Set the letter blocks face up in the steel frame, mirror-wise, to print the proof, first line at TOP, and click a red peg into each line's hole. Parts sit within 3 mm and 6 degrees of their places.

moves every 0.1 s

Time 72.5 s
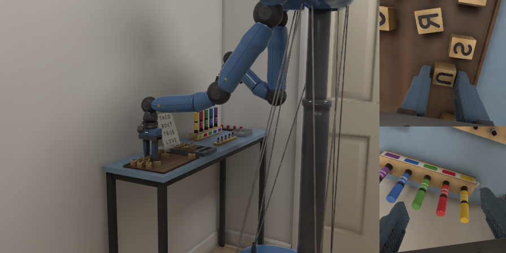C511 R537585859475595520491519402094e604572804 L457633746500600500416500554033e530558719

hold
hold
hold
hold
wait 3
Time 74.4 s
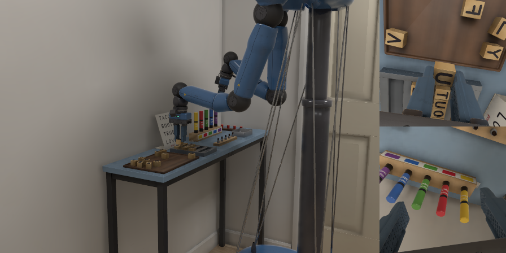C511 R537585859475595520491519402094e604572804 L491620774499600500414500551025e552566722

L542505532500499499500
L532507526
L521509517501499499500
L511509509
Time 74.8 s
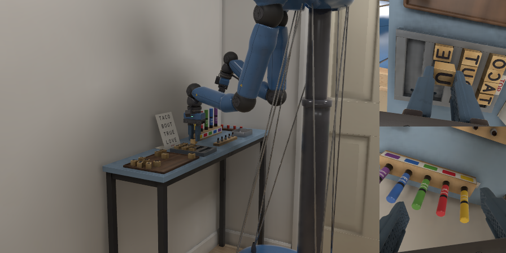C511 R537585859475595520491519402094e604572804 L506623785500600500413500550025e557567724

L504507504
L501502501500500500500
hold
hold
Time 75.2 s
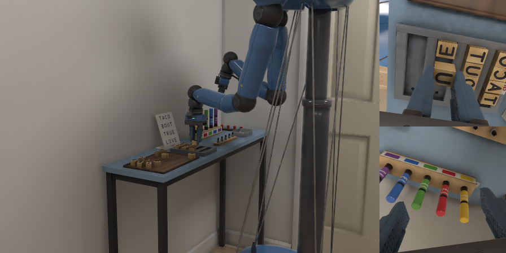C511 R537585859475595520491519402094e604572804 L507625786500600500413500550025e557567725

L501506500
L500512500
L500514499
L499512499
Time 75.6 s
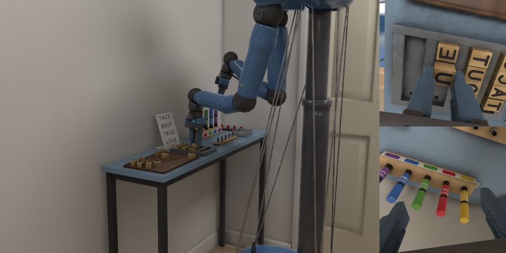C511 R537585859475595520491519402094e604572804 L507629786500600500413500550025e557567725

L499511499
L499508499500500500510
L500504499500500500508
hold
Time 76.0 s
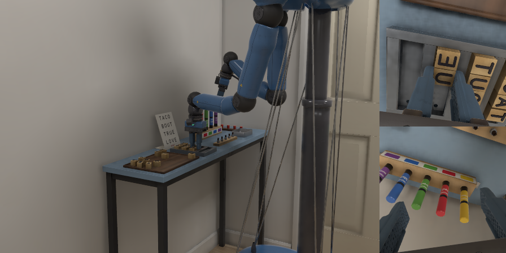C511 R537585859475595520491519402094e604572804 L506632786500600500413501550025e557567725

hold
hold
hold
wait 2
L500492500
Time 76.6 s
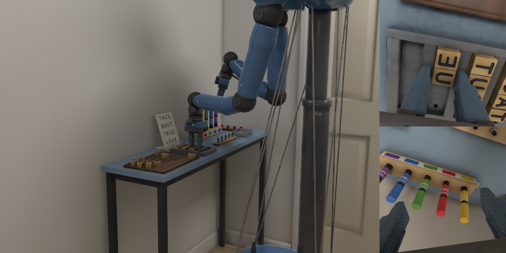C511 R537585859475595520491519402094e604572804 L506632786500600500413500550033e557567725

L500485499
L497484496
L491487490500499500500
L482490481500497500500
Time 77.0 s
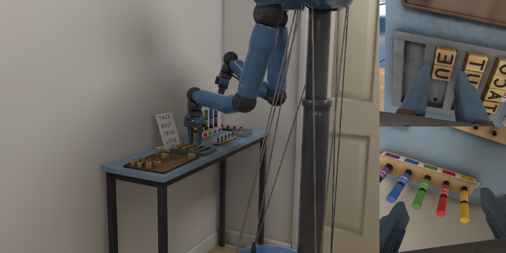C511 R537585859475595520491519402094e604572804 L505626784500600500413500549033e557567723

L474492472500496500500
L465494463500495500500
L459496456500494500500
L457498454500494500500
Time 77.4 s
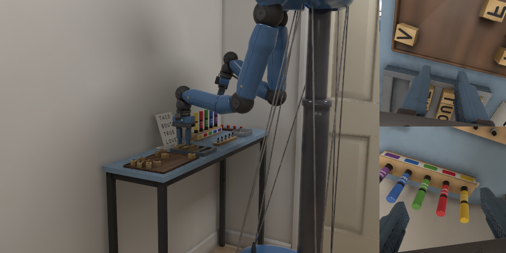C511 R537585859475595520491519402094e604572804 L490624768500600501409500542033e553567719

L456500453499494501500
L456500453499494501500
L456500453500494500500
L456501454500494500500
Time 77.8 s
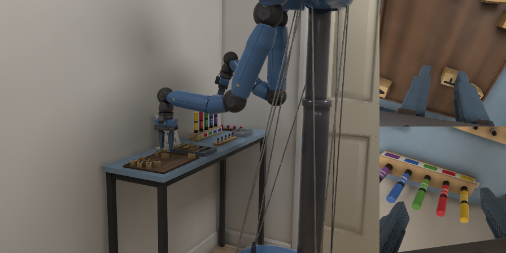C511 R537585859475595520491519402094e604572804 L472624747501600501406500534033e545565715

L458502455499494501500
L464503461499495501500
L471505469499496501500
L481508480499497500500
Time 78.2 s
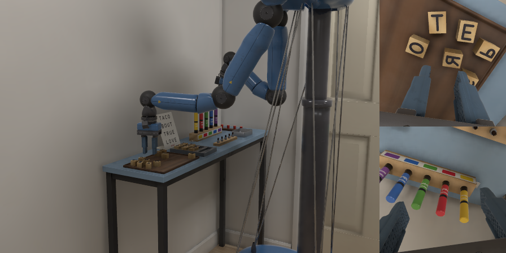C511 R537585859475595520491519402094e604572804 L457625731500600500404500527033e533561712

L490509489
L496506496
L499502499500500501500
hold
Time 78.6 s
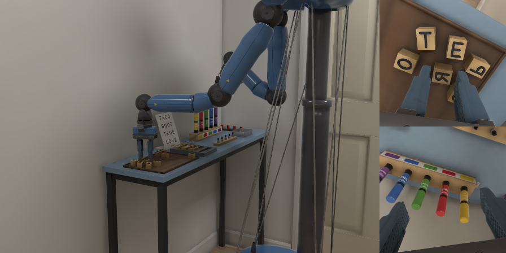C511 R537585859475595520491519402094e604572804 L453628727500600500403500525033e531559711

hold
L501503500
L501507500
L500511500
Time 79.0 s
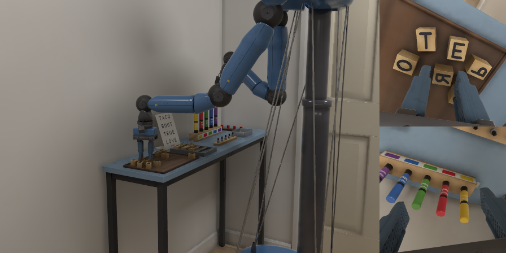C511 R537585859475595520491519402094e604572804 L453630727500600500403500525033e531559711

L500512500
L500507500
hold
hold
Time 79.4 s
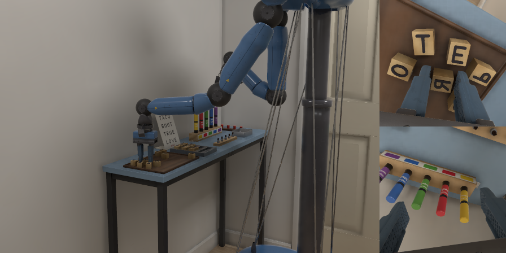C511 R537585859475595520491519402094e604572804 L453633727500600500403500525033e530559711

L501500500500500500467
hold
hold
hold
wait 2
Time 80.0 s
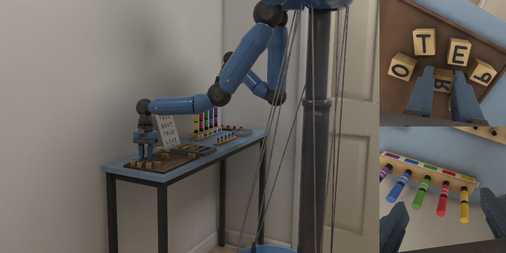C511 R537585859475595520491519402094e604572804 L453633727500600500403500525025e530559711

hold
hold
L500489500
L500478501500499500500
L503477503500495500500
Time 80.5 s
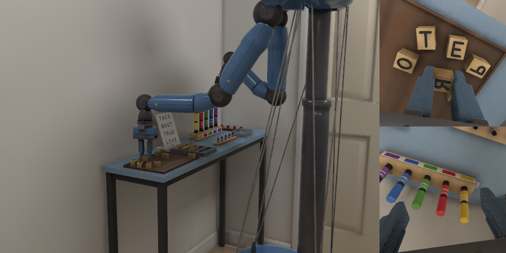C511 R537585859475595520491519402094e604572804 L453627727500600500403500524025e531560711

L507481507500490500500
L514484515500481500500
L521488523500471499500
L527492530500461499500
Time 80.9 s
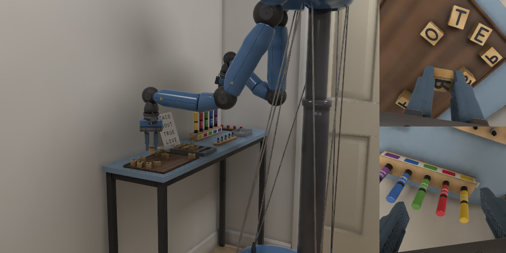C511 R537585859475595520491519402094e604572804 L459621734500600500400500496025e536562713

L532495536500454500500
L534498538500451500500
L534499537501451500500
L533500537501451500500
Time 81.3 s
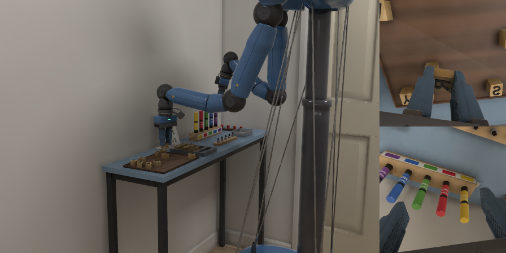C511 R537585859475595520491519402094e604572804 L475620752499600500434499425025e546565716

L533501536501452500500
L532500536501453499500
L532500535501452499500
L532500536500452500500
